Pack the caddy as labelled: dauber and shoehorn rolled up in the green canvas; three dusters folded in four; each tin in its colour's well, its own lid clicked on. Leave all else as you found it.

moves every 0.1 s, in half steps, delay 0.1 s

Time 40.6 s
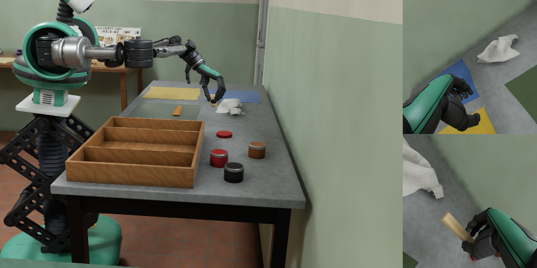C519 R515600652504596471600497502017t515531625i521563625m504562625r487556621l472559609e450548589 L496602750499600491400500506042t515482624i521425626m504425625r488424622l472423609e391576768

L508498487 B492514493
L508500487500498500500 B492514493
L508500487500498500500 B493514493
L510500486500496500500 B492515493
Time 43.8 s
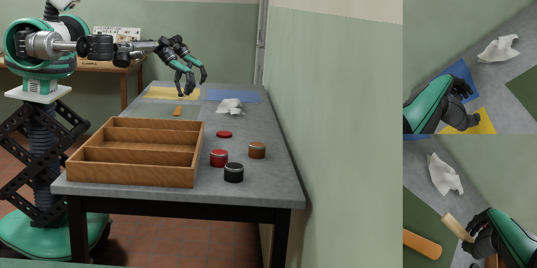C519 R485599674499596471599497486017t515531625i521563625m504562625r487556621l472559609e411548622 L495603750499600491400500506042t515482624i521425626m504425625r488424622l472423609e397579792

L506498491500498500500 B495509496
L506500491500498500500 B495509496
L505500494 B496508496
L503498493500498500500 B496507496
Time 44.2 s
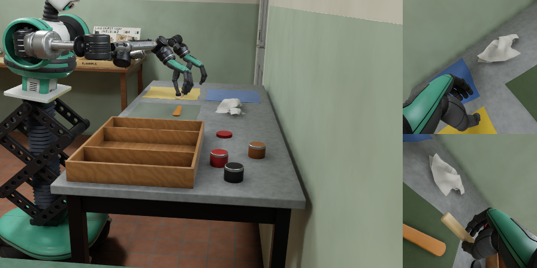C519 R482599677499596471599497485017t515531625i521563625m504562625r487556621l472559609e408548625 L495602751499600491400500506042t515482624i521425626m504425625r488424622l472423609e398579793

L504500492 B496507497
L504500492 B497506498
L502498496 B497505498
L503498498500498500500 B497505498
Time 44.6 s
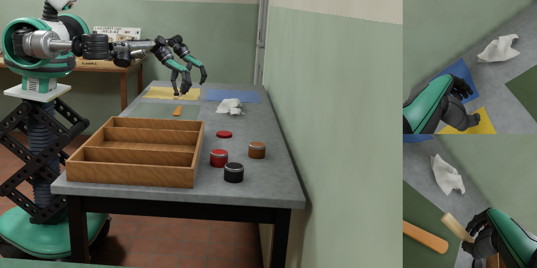C519 R481599678499596471599497484017t515531625i521563625m504562625r487556621l472559609e406548627 L495602751499600491400500506042t515482624i521425626m504425625r488424622l472423609e398579794

L502498496 B498504498
L500498497 B499503498
L502500496 B499503499
L502500496 B499503499
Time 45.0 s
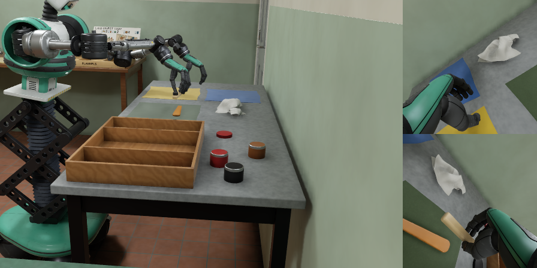C519 R480599679498596471599497484017t515531625i521563625m504562625r487556621l472559609e405548628 L495602751499600491400500506042t515482624i521425626m504425625r488424622l472423609e398579794

hold
hold
hold
R499506508500498500500
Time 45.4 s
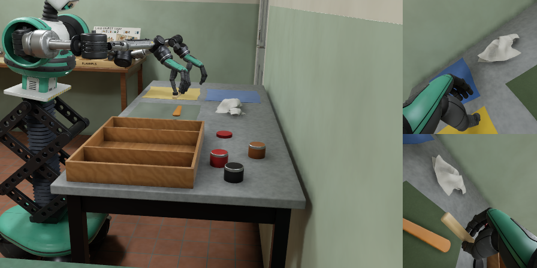C519 R480599679498596471599497484017t515531625i521563625m504562625r487556621l472559609e405548628 L495602751499600491400500506042t515482624i521425626m504425625r488424622l472423609e399579795

R498514518
R498522531500496500500
R495530538500494500500
R494536541500492500500
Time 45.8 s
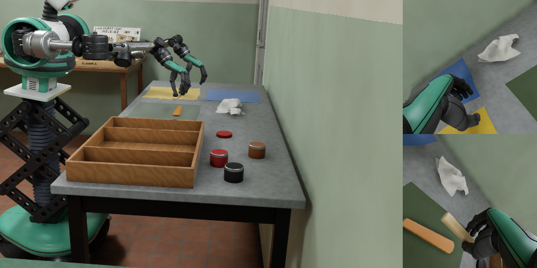C519 R480603684499596471599497486017t515531625i521563625m504562625r487556621l472559609e406550632 L495602751499600491400500506042t515482624i521425626m504425625r488424622l472423609e399579795

R497538537500492500500
R496542532500490500500
R497544527502490499500
R497538517
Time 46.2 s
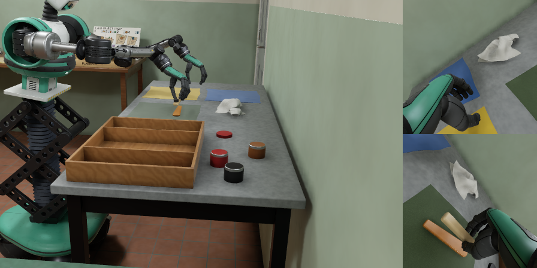C519 R479612691501596471600497493017t515531625i521563625m504562625r487556621l472559609e406555637 L495602751499600491400500506042t515482624i521425626m504425625r488424622l472423609e399579795

R499528508500496500500e500506507
R498514504
hold
hold
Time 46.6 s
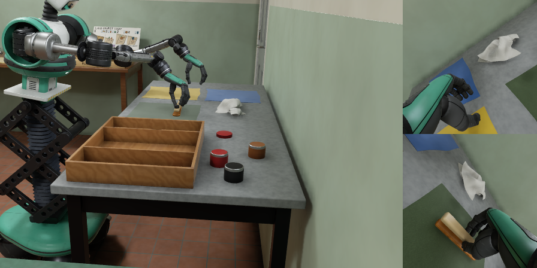C519 R479617693502596471600497495017t515531625i521563625m504562625r487556621l472559609e406556638 L496602751499600491400500506042t515482624i521425626m504425625r488424622l472423609e398579795

hold
hold
R499502498500498500500
R496506498500496500500
R496508498
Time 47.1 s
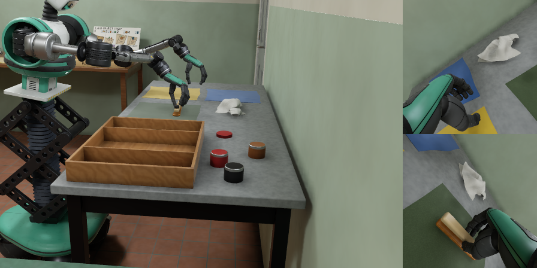C519 R478618693502596471600497497017t515531625i521563625m504562625r487556621l472559609e406556637 L495602751499600491400500506042t515482624i521425626m504425625r488424622l472423609e398579795

R498506497499498498500
R498506497499498498500
R498506497500496500500
R499506498
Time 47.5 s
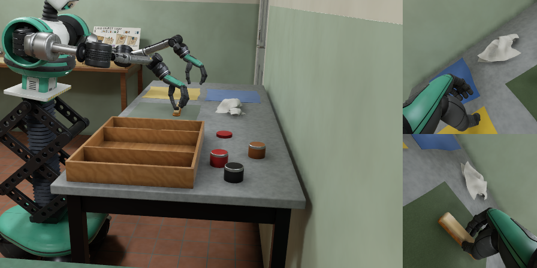C519 R478619692503595471600496499017t515531625i521563625m504562625r487556621l472559609e406557636 L495602751499600491400500506042t515482624i521425626m504425625r488424622l472423609e398579795

R500506500
R500508503
R500498500
Rt502520493i499490497m500490495r500499500
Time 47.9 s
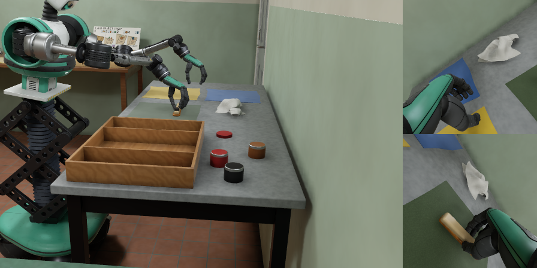C519 R478620692503596471600496499017t514531625i521563625m504563625r487556621l472559609e406557636 L495602751499600491400500506042t515482624i521425626m504425625r488424622l472423609e398579795

R500500500
hold
hold
hold
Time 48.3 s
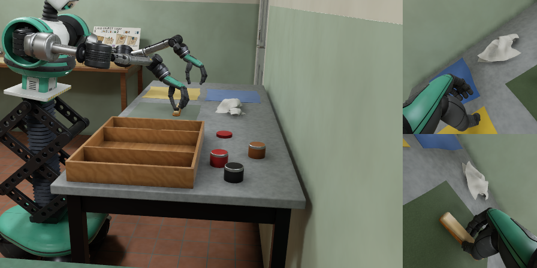C519 R478620692503596471600496499017t515531625i520563625m504562625r487555621l472559609e406557636 L495602751499600491400500506042t515482624i521425626m504425625r488424622l472423609e398579795

Rt501518494i500491497m501491496
R500502500t500508498i500496499m500496499
Rt500499500i500501500m499500500
Rm500501500r500501500l500501500
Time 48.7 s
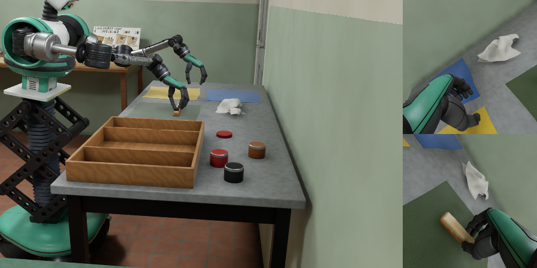C519 R478620692503596471600496499019t515530625i521564625m504563625r487555621l472559609e406557636 L495602751499600491400500506042t515482624i521425626m504425625r488424622l472423609e398579795

Rt500499500i500502500m500502500r500503500l500502500
Rt500498500i500502500m500502500r500504500l500503500
Rt500496500i500504500m500504500r500505500l500505500
Rt500490500i500509500m500509500r500515501l500513500
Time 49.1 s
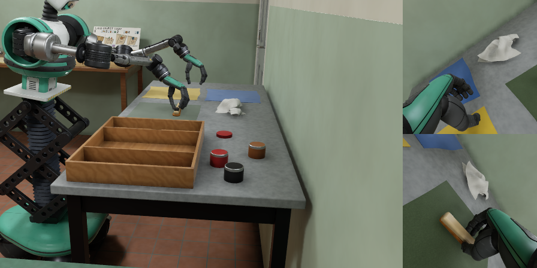C519 R478620692503596471600496499024t515527625i521566625m504566625r488558620l472562609e406557636 L495602751499600491400500506042t515482624i521425626m504425625r488424622l472423609e398579795

Rt500492500i500507500m500507500r500516501l500513500
Rt500495500r501515501l501510500
Rr500508500
Rr500502500
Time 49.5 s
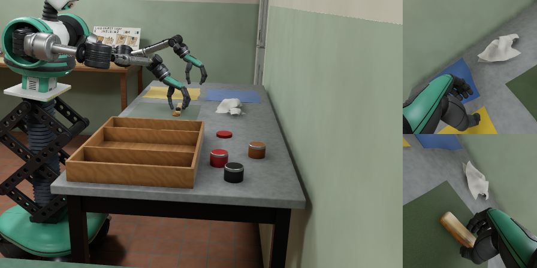C519 R478620692503596471600496499039t514520625i521573625m504573625r488576621l473575609e406557636 L495602751499600491400500506042t515482624i521425626m504425625r488424622l472423609e398579795

R499496498r499499500 L499500498t500497500i500504500m500502500r500503500l500502500
R499486498t501501500 L500502490t500495500i500506500m500505500r500505500l500504500
R498476501 L499504478t500495500r500505500
R500466500502500499500 L501508463t500498500i500502500m501500500l500504500
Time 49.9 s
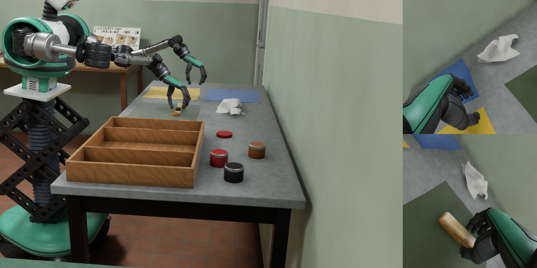C519 R478618692503596471600496499038t515520625i521573625m504573625r487574621l473576609e406556635 L496603749499600491400500506033t515478625i521430626m504429625r488429622l472426609e399579794

R501462494504502499500 L500512451t501493499i500505499m500501500
R512466479511504502500 L500516448t500499500i500502500
R522474462518504505500 L501516453503500500500t500493499i500504499m500503500
R528482453520504503500 L502516457t500502500i500498500m500501500
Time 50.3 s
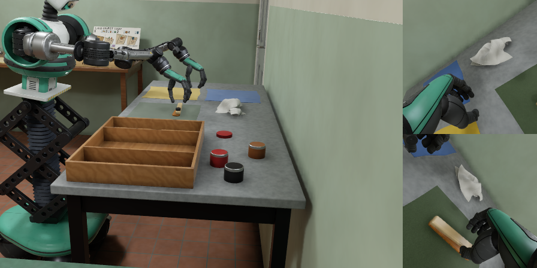C519 R480611689502598478600498497038t515520625i521573625m504573625r487574621l473576609e405554630 L496606738499600491400500506027t515474624i521433625m504430625r488430622l472428609e401581788

R529488450518504502500 L502514462
R527492449518504502500e488498462 L502516464502500499500
R527496449518502502500 L502514464
R528500446517502500500 L502514464
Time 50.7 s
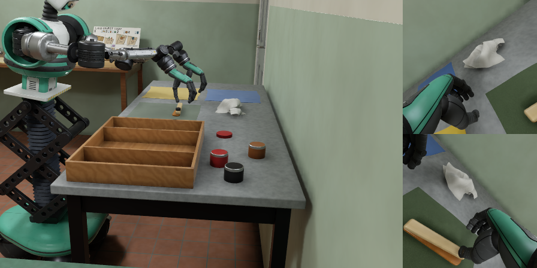C519 R487609677500600493600500494038t515520625i521573625m504573625r487574621l473576609e402554622 L496610730500600493400500507030t515476624i521431625m504431625r488430622l472428609e403581783

R525506445514502500500 L501514467
R522510445514500500500 L502512469
R520512449516500498500 L502510472
R516512460513500498500 L501508477
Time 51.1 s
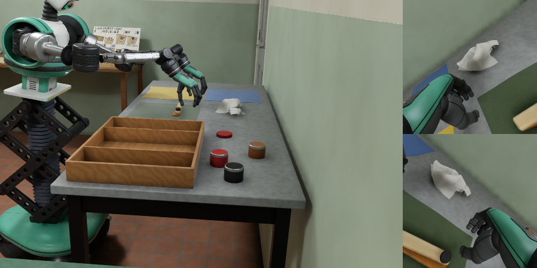C519 R491612667500600503600500493038t515520625i521573625m504573625r487574621l473576609e399557615 L497612724500600493400500507030t515476624i521431625m504431625r488430622l472428609e404582778

R511510470509500499500 L500506486
R506506484 L500502493
hold
hold
